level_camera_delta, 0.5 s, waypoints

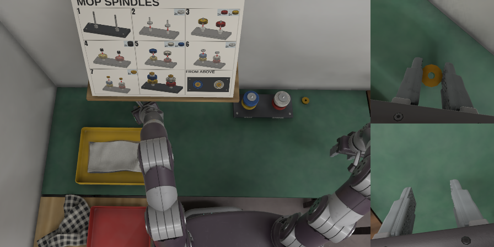R 543 1155 281, 0 100 -1, -98 0 19, 49. L -183 1245 495, -32 79 52, 86 0 52, 29. Base. Camera 1287, 0 95 32, 100 1 0

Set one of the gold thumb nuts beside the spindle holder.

R500500500500500500499 L682485458499529500490 B500500500
